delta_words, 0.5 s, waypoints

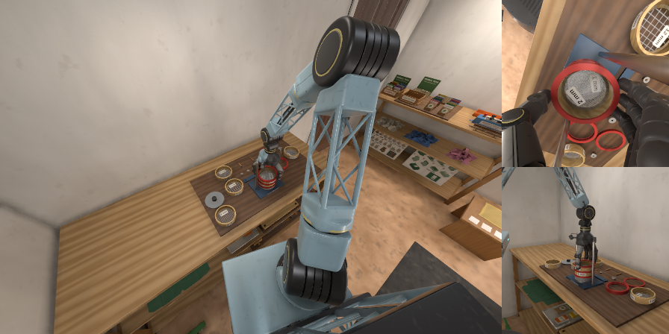R 99 757 637, 0 100 0, -87 0 49, 118, tips 0 -72 176, 30 64 178, 0 69 178, -30 62 179. Head -17 48. Camera 885, 0 74 67, 100 0 0

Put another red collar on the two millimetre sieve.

R down 1 tipaway 0 open 9t500494500i500507500m500506500r500508500 E498501
